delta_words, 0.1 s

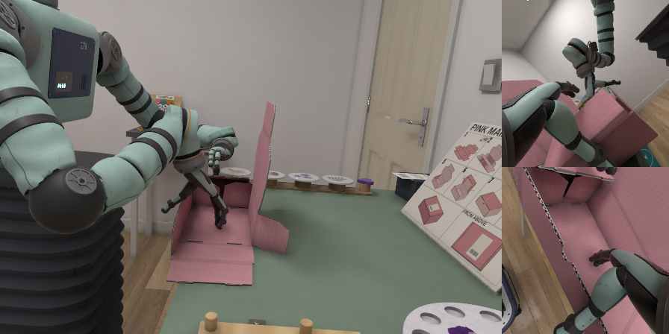R -103 290 761, -29 95 -12, 89 31 34, 81, tips 13 -22 97, 18 100 98, 3 101 98. L -76 240 916, 1 77 -64, -2 64 77, 81, tips 13 26 94, 17 -105 94, 3 -105 95. Base. Camera 1117, 2 21 98, 100 -8 0

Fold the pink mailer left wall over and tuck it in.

R left 2 down 7 tipleft 2t500500501i500499500m502499502 L right 1 up 5 away 3 tipnear 8 ccw 1t500499500i500499499m500500500 B500500500
